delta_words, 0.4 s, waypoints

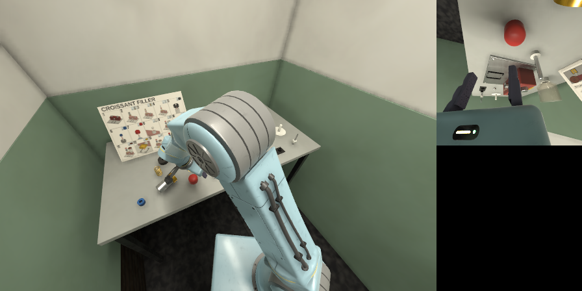R -113 537 383, 17 95 26, -86 2 50, 60. Base. Head 5 45. Camera 646, 0 71 70, 100 0 0

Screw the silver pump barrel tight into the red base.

R left 161 down 38 near 10 tipaway 5 cw 8 tipright 3 B500500500 E500500
